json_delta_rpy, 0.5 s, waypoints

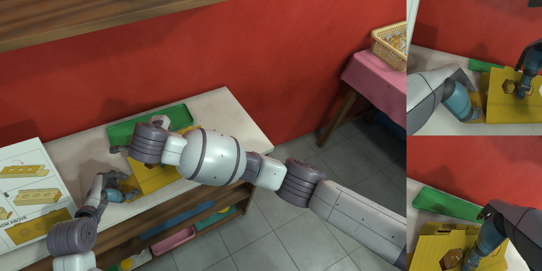R 882 103 78, 6 -11 -99, 84 -53 11, 85, tips 19 -14 151, 21 127 154, 9 54 95. L 831 265 20, 10 -71 -70, -99 -14 0, 29, tips 22 -24 153, 22 -93 154, 9 -54 93. Base. Camera 397 222 782, 51 -29 -81, -51 -86 -1

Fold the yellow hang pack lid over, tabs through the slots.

{"right": {"position": {"x": 4.1, "y": -4.4, "z": -22.4}, "rotation": {"roll": 7.6, "pitch": 11.7, "yaw": -2.0}, "grip": 0.55, "thumb": {"thumb_x": 6.9, "thumb_y": 15.9, "thumb_z": 4.1}, "index": {"index_x": 0.0, "index_y": 2.6, "index_z": -1.0}, "middle": {"middle_x": -0.5, "middle_y": -1.0, "middle_z": -1.6}}, "left": {"position": {"x": -0.1, "y": -0.6, "z": -17.2}, "rotation": {"roll": 0.8, "pitch": 0.4, "yaw": -0.2}, "grip": 0.26, "thumb": {"thumb_x": -17.0, "thumb_y": 2.8, "thumb_z": -1.9}, "index": {"index_x": -2.1, "index_y": 2.9, "index_z": -0.6}, "middle": {"middle_x": 0.0, "middle_y": -0.3, "middle_z": 0.7}}, "base": {"forward": 0.1, "left": 0.1, "turn_left": 0.0}}
